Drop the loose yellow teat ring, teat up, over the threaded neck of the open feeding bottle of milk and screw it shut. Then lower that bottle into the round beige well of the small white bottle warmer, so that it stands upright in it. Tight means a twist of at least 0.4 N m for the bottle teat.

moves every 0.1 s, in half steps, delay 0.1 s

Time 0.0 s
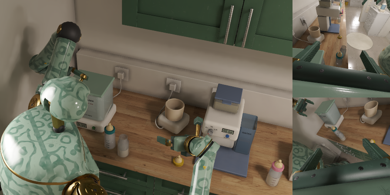C538 R536744500458552575591523535110e540759404 L438752584590533472466513407110e430679577

hold
R498500501 L493498498501500504500
R498504504503500498500 L484496492501500512500
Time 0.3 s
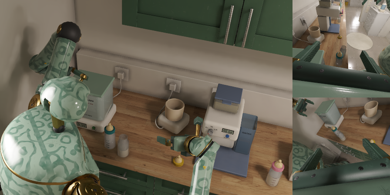C538 R536744500458552575591523535110e540759404 L437752584590533472466513407110e430679577

R496508508504502495500 L468494484502500526500
R491512512507502492500 L449492479503502540500
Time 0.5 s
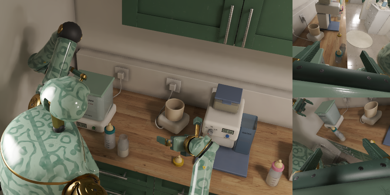C538 R536745501459551575591521535110e540759404 L435752583588539472466511407110e432679576

R489514516508502491500 L432486473503502553500
R488518521510502490500 L420484467505502564500
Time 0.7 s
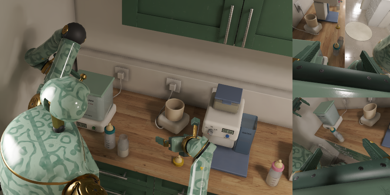C538 R535746502461551577592517535110e540760404 L429751580580553472464506407110e436678572

R487520522512502489500 L414476462506500568500e576512458
R487522522512502489500 L413468458506498571500e574520459
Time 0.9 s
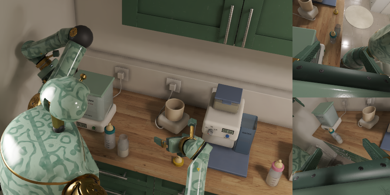C538 R534748505464549579593512535110e539763404 L420749577565571474463499407110e444678568

R488520521512502489500 L415456454506494571500e571528461
R487520520512502489500 L417446450506490571497e567536467
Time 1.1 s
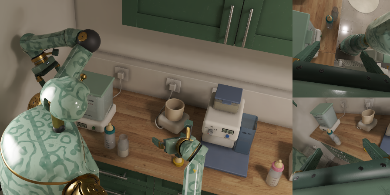C538 R532750507466547581594507535110e538766405 L411745572545586476466492406110e452680564

R487522520513504488500 L423438445506486568500e563540470
R487520522513504488497 L428430441508484567500e558544477
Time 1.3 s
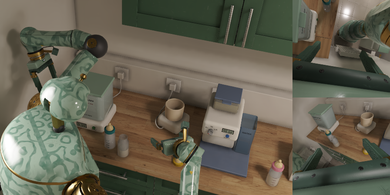C538 R531753509469545584594501534110e536768405 L402739567523595480473487405107e459683560

R486520521512502489500 L435424434508482567500e552546479
R487522520512502489500 L443422428508480567500e547548482
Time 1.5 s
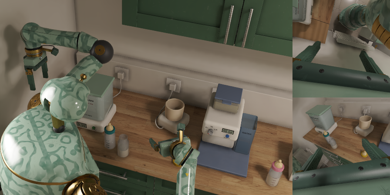C538 R530755512472542586594496533107e535771405 L395731560500599485483485403107e465688557

R487524520512504489500 L457420420507476565500
R487522520512504489500 L469418413505474564497
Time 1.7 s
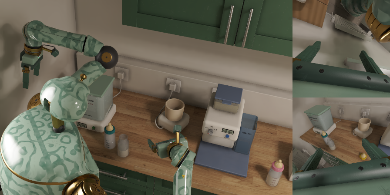C538 R529757514474540588594492532107e533774405 L391725555483598486491485402107e469692555

R486522518513502490500 L484422409504470562500
R486522518513502490500 L500426407500466560500e530570507
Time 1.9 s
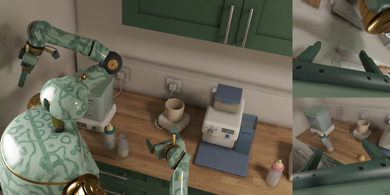C538 R527760516477537590594485530107e531777406 L387715543458590486507488401104e473698555

R486522518512502489500 L519432406496460558500e527578512
R486522515512502489500 L537440407494456555497e512586536
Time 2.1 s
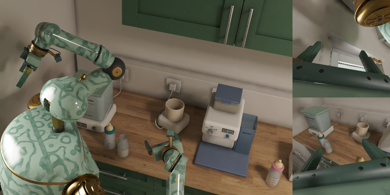C538 R526763518479533592594480528107e529780406 L388707533442579480522491403104e477705555

R486522515513504490497e486516498 L556452412490452550500e498596557
R485524516513504490500e471532502 L575466421489446546500e476600578
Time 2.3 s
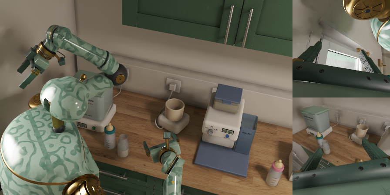C538 R524765520481530594593475527107e527783406 L393701523432566468539495408101e479714558

R484524515513502490500 L591480431490442540500e458600587
R482524513511502492500 L603494440492438536500e447594580
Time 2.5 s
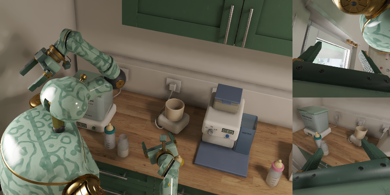C538 R523768521483526595592471524104e524786406 L402698515430553452556500417101e477724565

R482524513511502492500 L610510450496436531500e442582566
R486524511511502492500 L616522458500436527496e437572560
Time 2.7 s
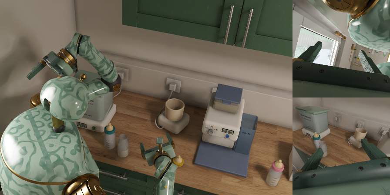C538 R521770523485523596592467522104e521790406 L413698510436543436572506431101e472734573

R484524509510502493500 L617534466508436524500e435560557
R483524510510502493497 L618544474513436520500e433544553
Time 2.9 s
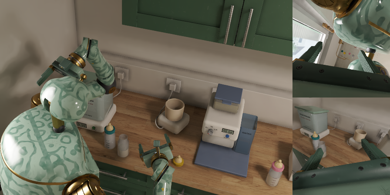C538 R520773524486519597591463520104e518792406 L425701506448538424585515449097e465742579

R482526509511502494500 L616554480516438518500e432526546
R482526509509500496500 L614560489519442516500e437514540
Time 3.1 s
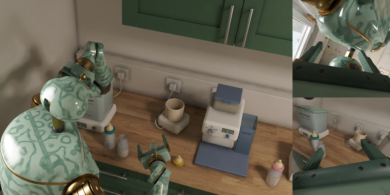C538 R518776525487516598590460518101e515795406 L438706503463538416592523470097e459747584

R482526509508500497500 L613564497522446513500e445502534
R483526508506500498500 L612566503526448511497e456490528
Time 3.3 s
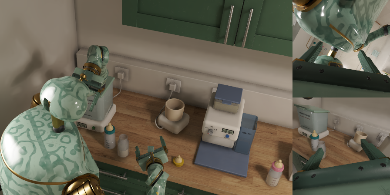C538 R516779526487513598589458517101e512797405 L450712502477543412595530490097e452749588

R482526506504498499500 L612566508526452508500e468486521
R480526507504498499497 L612566516525458504497e479486516
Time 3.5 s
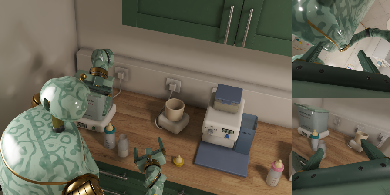C538 R514782527487511599589457516101e510798405 L462719503491550414593534510094e448748591

R480526507504498502500 L611564521526462501500e488484511
R482526509501496504500 L609560528526466501500e498478504
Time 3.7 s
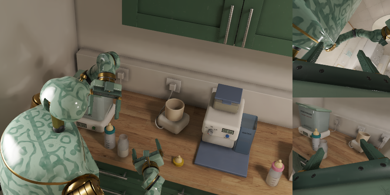C538 R512785528487510599589457516098e508799405 L473726505502557418590534526093e446747592

R480526510499494506500 L609558531527470500500e507478500
R480526510499494506500 L608558534526474498500
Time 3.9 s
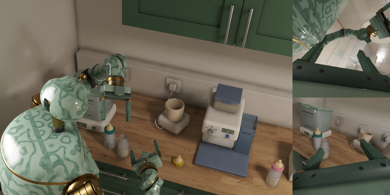C538 R510787529485509598589458518098e507800405 L485732508510564424587532538093e446745593

R480526510496494508500 L607558535526478498500
R480524513494492509497 L605558539526482498497
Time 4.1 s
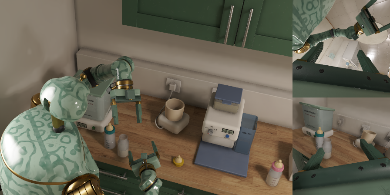C538 R508790530482509598590461520098e507800406 L496739511516571431583528548093e447743592

R479524516493492510500 L603562540526484498500
R479522518493490510500 L599564541526486498500
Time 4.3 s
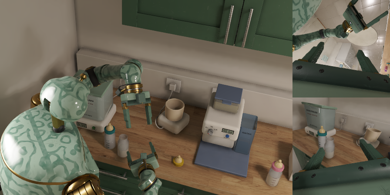C538 R506793532479511597591464523095e506800407 L507745516520577439580523555090e450741591

R480520520491490512500 L593568540526488498500
R483522520490490513500 L589572541526492501500
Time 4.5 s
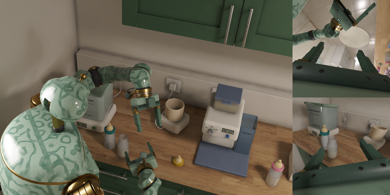C538 R504795534475512596591469528095e507801410 L517752520523582447578518560090e453740589

R481520522490490513500 L581580541526494505500
R481518522490490513500 L577584542528494507497
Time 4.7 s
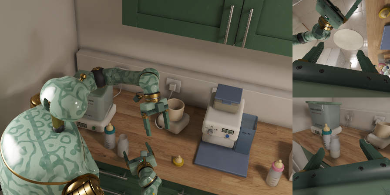C538 R502797536472514595591473531095e508800413 L524758523523585453577514563090e457739586

R481518522488490514500 L568590544529494508500
R484516522487490512497 L559594545528494511500
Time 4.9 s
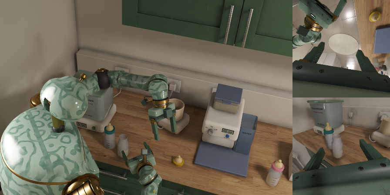C538 R500800539467517593591481536095e508800416 L535769528520591464575509566087e462738583

R485516524487490512500 L549598548530496513500
R484516525488490511500 L540600553532496516500
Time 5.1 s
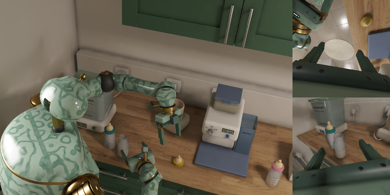C538 R498802541462520591591487540092e509799419 L540780533516595473573506568087e466739579

R485514524488490511500 L529594551530496517500
R488510521490492510500 L521582547528496517497
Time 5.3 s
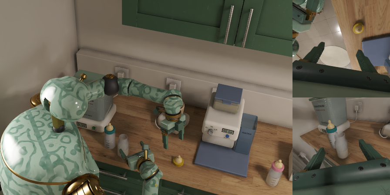C538 R496803544458522588589493544092e510799423 L544791539510598484572504569087e471739574

R489508516493494508500 L512562539524496515500
R493506510494496505500 L506542528517498510500
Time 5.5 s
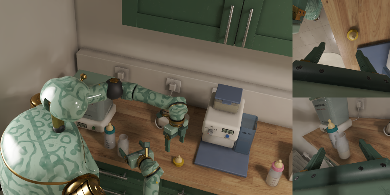C538 R495805546455523586588498547092e510798427 L546799543504600493571502570084e474741569

R496504505497498502500 L502522516511498504500
L500508507
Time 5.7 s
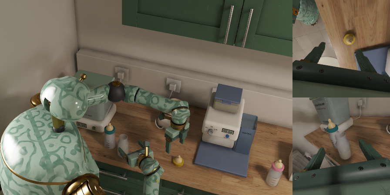C538 R495805547453524585588500548092e511797429 L547803546500600499571501571084e477741565

hold
hold
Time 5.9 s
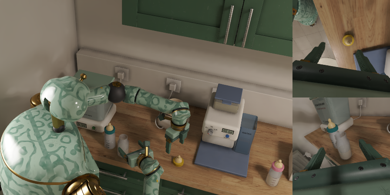C538 R495805547453524585588500548092e511797429 L547803546500600500570500571084e477742564

R499500498 L500502500
R500512500e512506499 L500512500e503512500
R500530500e526516498 L500530500e505524504
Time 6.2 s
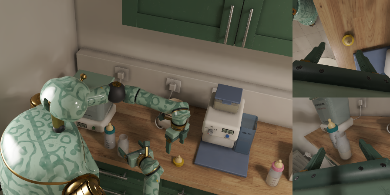C538 R495805547453524585588500548092e511797429 L547804546500600500570500571084e477742564

R500544500e530526497 L500544500e506536508
R500544500e526530498 L500544500e504538509
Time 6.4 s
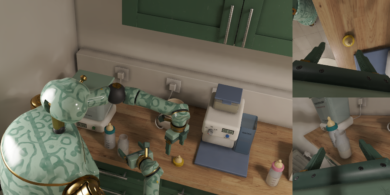C538 R494809547453524585588500548092e513799429 L547807546500600500570500571084e478744564

R500536500e524530499 L500536500e506532511
R499522498e524520499 L497520500500500500500e504520509
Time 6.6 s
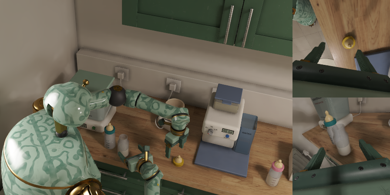C538 R495814547453524585588500548092e516802428 L547812546500600500570500571084e478749566

Re517506500
hold
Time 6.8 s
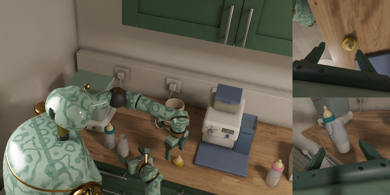C538 R495817547453524585588500548092e518805428 L547815546500600500570500571084e479751567

hold
hold
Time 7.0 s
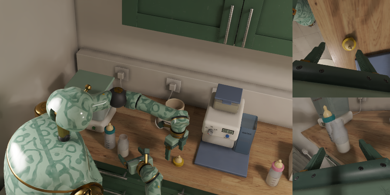C538 R495817547453524585588500548092e519804428 L547815546500600500570500571084e478751567

hold
R494502509 L509508506
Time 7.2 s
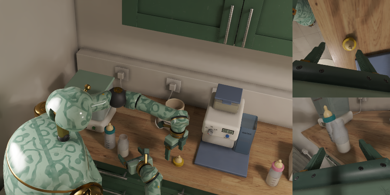C538 R494817547453524585588500548092e519804428 L547815546500600500570500571084e478751567

R487504522500500500494 L518518511500500500495
R479510538 L529532515
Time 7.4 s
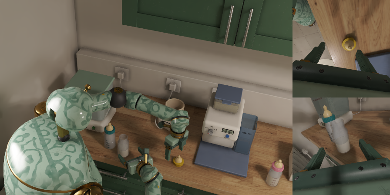C538 R494817548453524585588500548092e519804429 L548815547500600500570500571084e479751566

R473514550500500500494 L535544516500502500496
R470514553 L525554514
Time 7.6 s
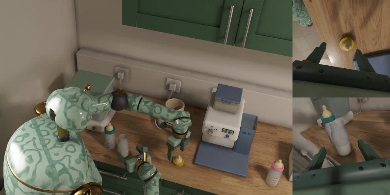C538 R492818552453524585588500548086e517805433 L551819548500600500570500571079e481753563

R472514549499500498496 L513558508502500499495
R476512541 L505550504
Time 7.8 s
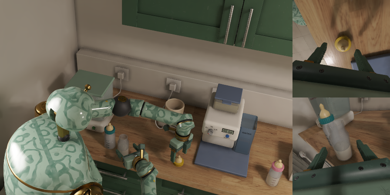C538 R489819558453523585587500548080e515805439 L554824550499600500571501570075e483757557

R483508533 L503538500
R488506521 L500524497
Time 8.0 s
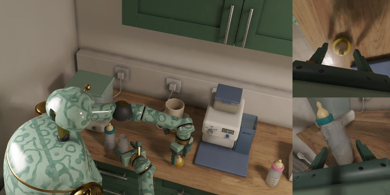C538 R486821562453524585587500549076e513805443 L554830551500600500571500571070e484760554

R491504512 L499514498500500500500
L500506500
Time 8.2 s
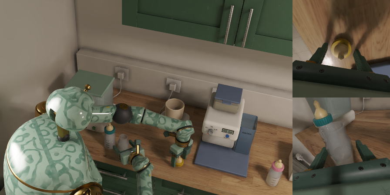C538 R485822565453524585587500549076e511805446 L555833551500600500571500571070e484762552

R498500501500502500497
hold
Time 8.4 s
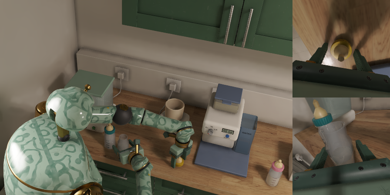C538 R484822566453524585588500548076e511805447 L555834551500600500571500571069e484762551

R500500500500500500460 L499500498500500500460
R500498500500500500460 L499500498500500500460
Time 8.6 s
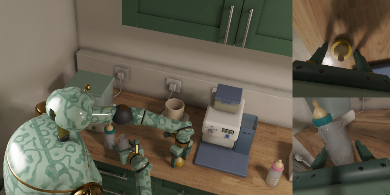C538 R485822566454524585588500548073e511805447 L555834551500600500571500571070e484762551

R499498498500500500490 L499500498500500500460
R499498498500500500490 L500500500500500500490
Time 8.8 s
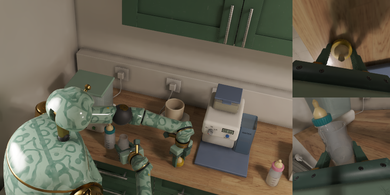C538 R485822566454524585588500548053e511805447 L555834551500600500571500571051e484763551

R499498498500500500490 L500500500500500500490
R500498500 L500500500500500500490
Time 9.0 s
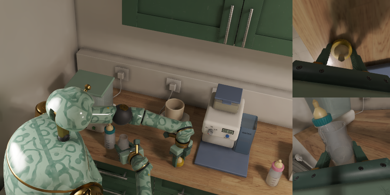C538 R484822566454524585588500548053e511805447 L555834551500600500571500571051e484763551

hold
hold
